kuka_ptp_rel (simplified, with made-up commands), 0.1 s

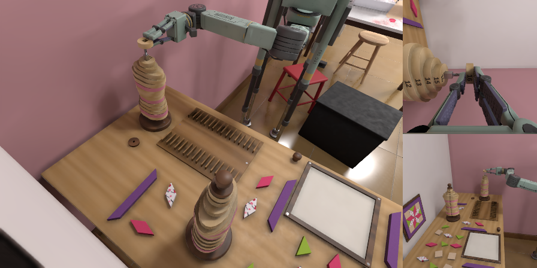R joints -4 107 88 111 -17 -96 -4, 741 -410 346, 98 -19 -1, 1 -2 100, 15. Torso joints 593. Base. Camera 1310 16 695, -61 -24 -76, -43 90 6

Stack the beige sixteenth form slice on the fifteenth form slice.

PTP_REL {A1 0.01, A2 -0.26, A3 0.27, A4 0.06, A5 0.31, A6 -0.03, A7 -0.17}
GRIP(8.4)
